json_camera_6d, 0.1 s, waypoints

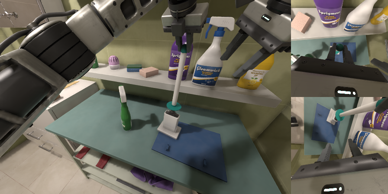R 237 -90 284, -6 52 85, -15 -85 51, 55. L 140 -177 376, 34 44 83, 80 33 -50, 21. Base. Camera 513, 0 -84 -55
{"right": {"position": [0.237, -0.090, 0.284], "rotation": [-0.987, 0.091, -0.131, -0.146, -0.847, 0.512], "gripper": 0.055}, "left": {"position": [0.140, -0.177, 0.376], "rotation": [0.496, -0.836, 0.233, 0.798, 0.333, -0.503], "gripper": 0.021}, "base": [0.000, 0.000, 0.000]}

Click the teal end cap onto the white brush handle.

{"right": {"position": [0.237, -0.090, 0.285], "rotation": [-0.988, 0.088, -0.128, -0.142, -0.845, 0.516], "gripper": 0.055}, "left": {"position": [0.140, -0.169, 0.381], "rotation": [0.495, -0.837, 0.232, 0.798, 0.332, -0.503], "gripper": 0.000}, "base": [-0.001, 0.000, 0.000]}
